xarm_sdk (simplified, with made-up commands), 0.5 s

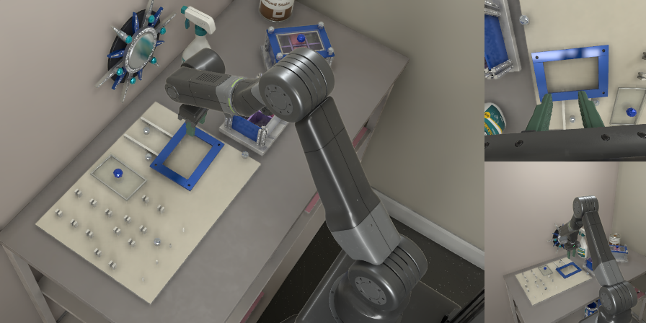R 639 -140 146, 8 0 -100, -7 100 -1, 36. Base. Camera 78 642 1445, 26 -49 -83, -82 -57 8
arm.set_servo_cartesian([639.2, -140.2, 145.8, -179.6, 4.7, -175.7])
arm.set_gripper_position(281)
base.move(0.0, 0.0, 0.0)

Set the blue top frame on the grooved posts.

arm.set_servo_cartesian([640.5, -51.9, 97.1, -179.7, 6.2, -175.1])
